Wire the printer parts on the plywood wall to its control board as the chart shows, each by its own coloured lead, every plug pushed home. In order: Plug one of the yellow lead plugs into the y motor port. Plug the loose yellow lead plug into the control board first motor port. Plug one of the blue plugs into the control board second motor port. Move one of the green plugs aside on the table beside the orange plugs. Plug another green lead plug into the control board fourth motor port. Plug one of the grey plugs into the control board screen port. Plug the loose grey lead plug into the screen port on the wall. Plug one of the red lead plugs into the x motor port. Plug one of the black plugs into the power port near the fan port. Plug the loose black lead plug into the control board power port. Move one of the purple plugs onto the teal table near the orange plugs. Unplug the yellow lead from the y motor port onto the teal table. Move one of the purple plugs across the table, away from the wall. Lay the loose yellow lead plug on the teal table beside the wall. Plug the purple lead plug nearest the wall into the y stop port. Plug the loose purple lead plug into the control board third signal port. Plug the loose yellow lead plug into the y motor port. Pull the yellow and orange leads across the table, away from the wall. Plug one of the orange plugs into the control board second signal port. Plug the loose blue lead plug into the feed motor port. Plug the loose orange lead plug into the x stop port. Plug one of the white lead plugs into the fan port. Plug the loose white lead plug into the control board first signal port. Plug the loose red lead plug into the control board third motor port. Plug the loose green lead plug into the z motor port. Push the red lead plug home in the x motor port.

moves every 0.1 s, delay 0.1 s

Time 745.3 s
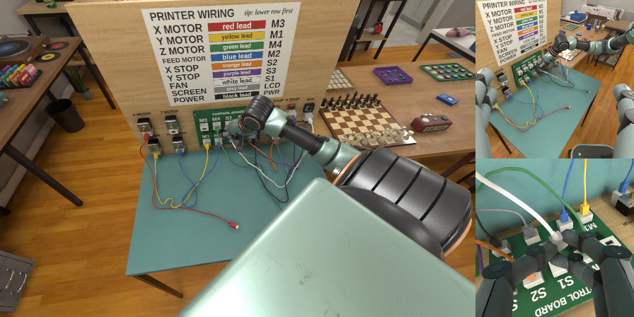C551 R496638387469583547407464501000t500494643i512515648m488501641e580605318 L412547279570529565568500427126t500575645i512426647m488426647e404487181

R501505514504511507500
R501502503502504502500
R501500499
hold
hold
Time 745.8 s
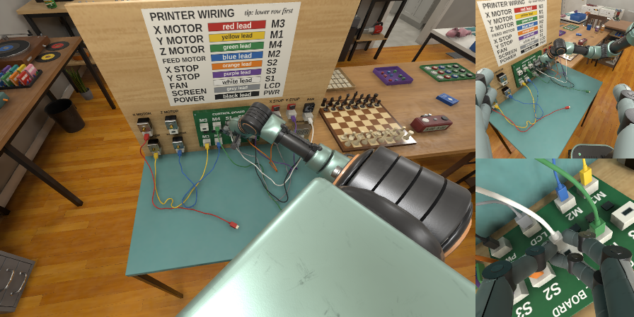C551 R496641395471577556412455516000t500494643i512515648m488501641e577609316 L412547279570529565568500427126t500575645i512426647m488426647e404487181

hold
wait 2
R500498502500500501500
R499498505501500501500
R499498507501500501500
R499498507
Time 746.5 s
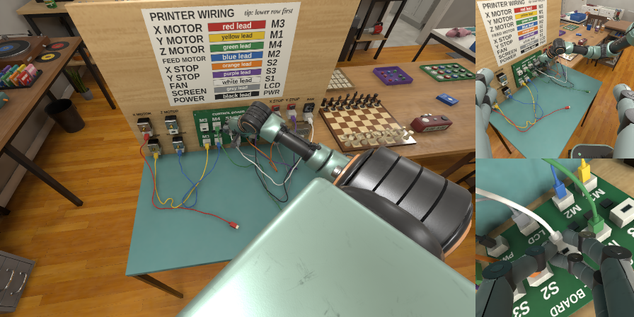C551 R495641397470577557413454516000t500494643i512515648m488501641e576609316 L412547279570529565568500427126t500575645i512426647m488426647e404487181

R500498506
R500499505
R500499504
R500499505
R500500507
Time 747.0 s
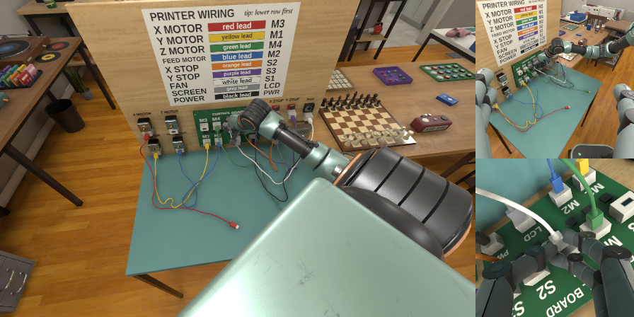C551 R495640400470577557413454516000t500494643i512515648m488501641e574609318 L412547279570529565568500427126t500575645i512426647m488426647e404487182

R500500508
R499501510
R499501511
R499501511
R500501510
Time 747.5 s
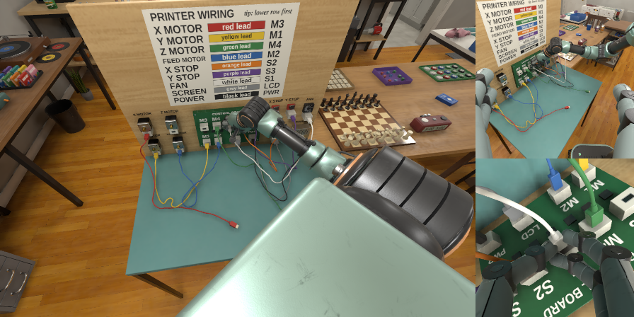C551 R495640402470577556413454516000t500494643i512515648m488501640e572610319 L412547279570529565568500427126t500575645i512426647m488426647e404488183

hold
Rm500494498
R500501507m500495498
R500501503m500492496
R500501503m500495497
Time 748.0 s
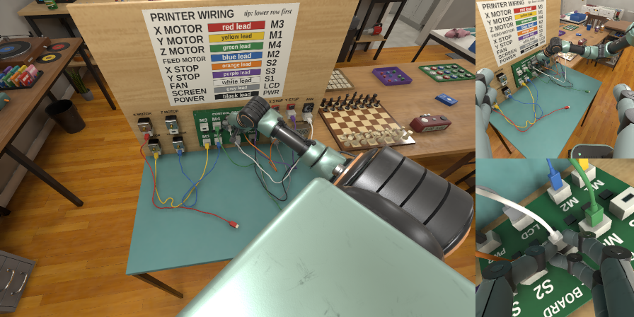C551 R495640402470577556413454516000t500494643i512515648m488500641e572610320 L412547279570529565568500427126t500575645i512426647m488426647e404488183

Rm500497498
hold
hold
Rt500494500i500512500
Rt500491500i500511499
